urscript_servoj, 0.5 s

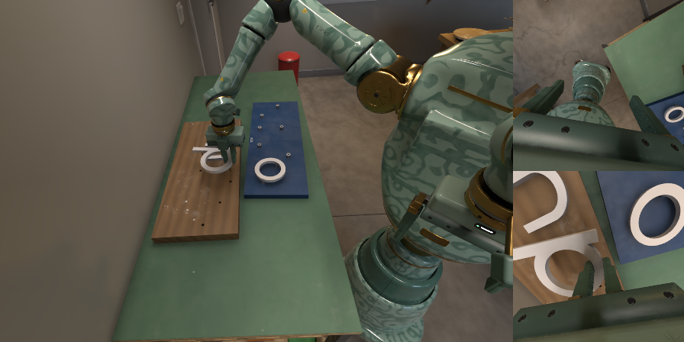R joints 5 120 -49 105 -71 47 -61, 264 -589 122, 2 2 -100, -56 83 1, 17. L joints 125 11 -95 104 -93 102 -122, 348 -16 333, 0 0 -100, 0 -100 0, 110. Torso joints 380. Base. Camera 635 -99 698, -49 -49 -73, -66 75 -6
servoj([0.0873, 2.0993, -0.8492, 1.8248, -1.2325, 0.8170, -1.0568]) # right
rq_move(216) # right
servoj([2.1834, 0.1892, -1.6527, 1.8080, -1.6175, 1.7822, -2.1226]) # left
rq_move(0) # left
set_torso([0.380])
set_base([0.000, 0.000, 0.0000])

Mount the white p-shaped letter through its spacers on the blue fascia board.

servoj([0.1037, 2.2025, -1.0201, 1.9117, -1.0564, 0.6587, -0.4042]) # right
rq_move(255) # right
